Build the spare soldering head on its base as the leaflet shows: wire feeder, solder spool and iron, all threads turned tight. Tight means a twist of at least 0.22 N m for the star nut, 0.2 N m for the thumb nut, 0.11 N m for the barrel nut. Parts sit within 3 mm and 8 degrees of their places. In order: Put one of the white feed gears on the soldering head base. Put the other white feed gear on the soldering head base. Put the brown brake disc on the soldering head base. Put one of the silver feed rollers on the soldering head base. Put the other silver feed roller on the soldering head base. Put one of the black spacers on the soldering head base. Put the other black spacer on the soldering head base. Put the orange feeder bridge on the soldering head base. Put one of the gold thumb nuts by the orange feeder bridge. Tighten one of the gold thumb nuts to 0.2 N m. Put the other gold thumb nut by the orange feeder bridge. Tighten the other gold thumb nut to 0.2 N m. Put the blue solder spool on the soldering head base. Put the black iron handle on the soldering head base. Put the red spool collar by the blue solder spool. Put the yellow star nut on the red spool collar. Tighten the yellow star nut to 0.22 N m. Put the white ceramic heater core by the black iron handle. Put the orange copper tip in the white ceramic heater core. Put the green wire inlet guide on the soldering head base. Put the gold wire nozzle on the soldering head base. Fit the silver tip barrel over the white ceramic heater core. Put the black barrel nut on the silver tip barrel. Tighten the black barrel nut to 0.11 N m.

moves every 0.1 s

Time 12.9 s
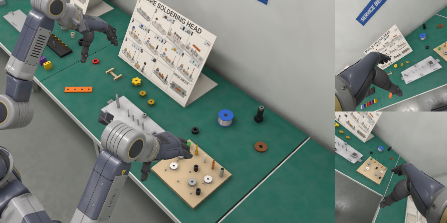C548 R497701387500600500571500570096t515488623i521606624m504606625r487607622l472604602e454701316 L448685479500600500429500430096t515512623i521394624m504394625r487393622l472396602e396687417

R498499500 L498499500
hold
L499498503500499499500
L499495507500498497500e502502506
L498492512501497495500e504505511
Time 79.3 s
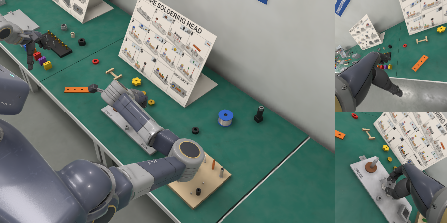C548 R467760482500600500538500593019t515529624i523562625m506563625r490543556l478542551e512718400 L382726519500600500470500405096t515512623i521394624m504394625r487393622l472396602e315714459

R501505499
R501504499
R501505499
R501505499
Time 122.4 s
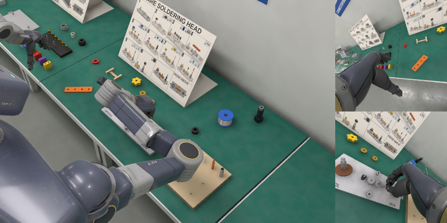C548 R477756472500600501579499561005t515536624i524554625m506558625r490543556l478542551e511719401 L382726519500600500470500405096t515512623i521394624m504394625r487393622l472396602e315714459

R500505499
R500504499
R500504499
R500505499
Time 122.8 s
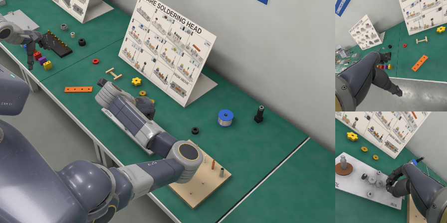C548 R477758472500600501579499561005t515536624i524554625m506558625r490543556l478542551e511720400 L382726519500600500470500405096t515512623i521394624m504394625r487393622l472396602e315714459

R500505499
R500504498
R500504498
R500505499
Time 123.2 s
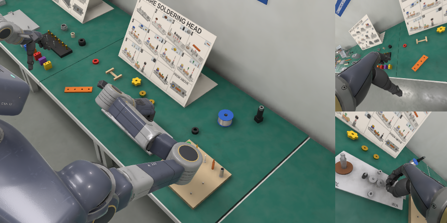C548 R477760472500600502579499561005t515536624i524554625m506558625r490543556l478542551e511721400 L382726519500600500470500405096t515512623i521394624m504394625r487393622l472396602e315714459

R500506499
R500497499
hold
hold
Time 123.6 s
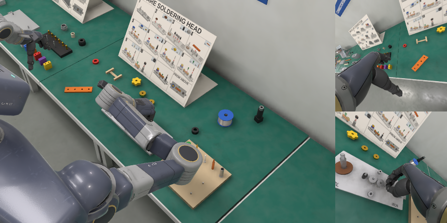C548 R477760472500600501579499561005t515536624i524554625m506558625r490543556l478542551e510721400 L382726519500600500470500405096t515512623i521394624m504394625r487393622l472396602e315714459

hold
hold
hold
R500500499
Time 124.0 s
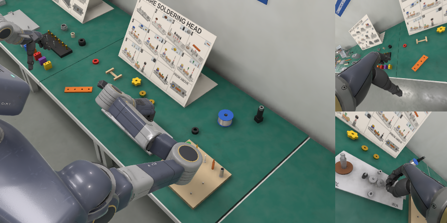C548 R477760472500600501579499561005t515536624i524554625m506558625r490543556l478542551e510721400 L382726519500600500470500405096t515512623i521394624m504394625r487393622l472396602e315714459

R500502499
R500505499
R500505499
R500505499
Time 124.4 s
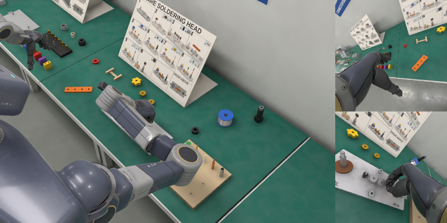C548 R477762472500600501579499561005t515536624i524554625m506558625r490543556l478542551e510722399 L382726519500600500470500405096t515512623i521394624m504394625r487393622l472396602e315714459

R500505499
R500505499
R500505499
R500506499
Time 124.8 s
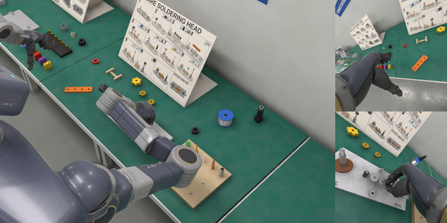C548 R477764472500600501579499561005t515536624i524554625m506558625r490543556l478542551e510723399 L382726519500600500470500405096t515512623i521394624m504394625r487393622l472396602e315714459

R500506499
R500505499
hold
hold
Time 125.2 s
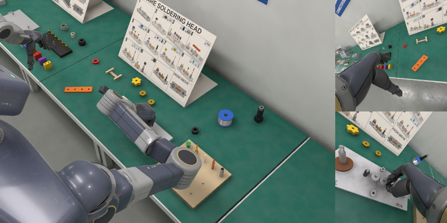C548 R477766472500600501579499561005t515536624i524554625m506558625r490543556l478542551e510724398 L382726519500600500470500405096t515512623i521394624m504394625r487393622l472396602e315714459

hold
Lm500503500
Li498500500m500520498r500513502l500503502
Li496500500m500547483r500540494l502524507
Li495500500m502556459r502562468l506556494
Lm502541454r503552450l507562465
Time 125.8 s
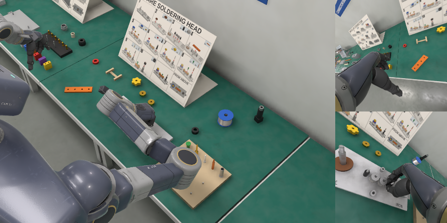C548 R477766472500600501579499561005t515536624i524554625m506558625r490543556l478542551e510724398 L382726519500600500470500405080t515512623i517394624m504440609r487434615l474422609e315714459

Li498500500m502517466r502526453l504540454
Lr501505473l502511463
Ll501500487
Rt500511496m500494497 Lt500499500i500502500r500500496l501499494
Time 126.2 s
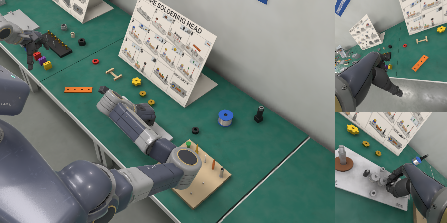C548 R477766472500600501579499561005t515536624i524554625m506558625r490543556l478542551e510724398 L382726519500600500470500405071t515512623i516395624m506457575r490460567l479462562e315714459

Rt500505499i499497499m500497499 L502502499t500490501i500510501r500500499
Rt500499500i500501500m500501500 L504505499500499500500t500488501i500511501l500499498
Rt500498500i500502500m500502500 L507509500500497500500t500486500i499515495
Rt500498500i500503500m500503500 L510513501500497500500t500488494i500514488
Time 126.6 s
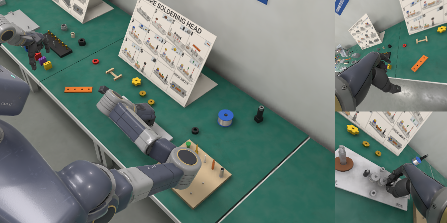C548 R477766472500600501579499561009t514534624i524556626m506559625r490543556l478542551e510724398 L384728520501600500472500404053t515500624i515408624m506457575r490460566l479461560e316715460

R500493499t500497500i500504500m500504500 L512518501500496500500t500487487i501514483
R500482499t500491500i501513500m500510500r500499502l500499501 L514521501500495500500t500488484i501511488
R501475498i500513500m500508500r500498506l501498505e503487505 L515523501501495500500t501490488i500504494
R503473496i500509500r500498504l500498504e505485503 L516524502501494500500i500503498
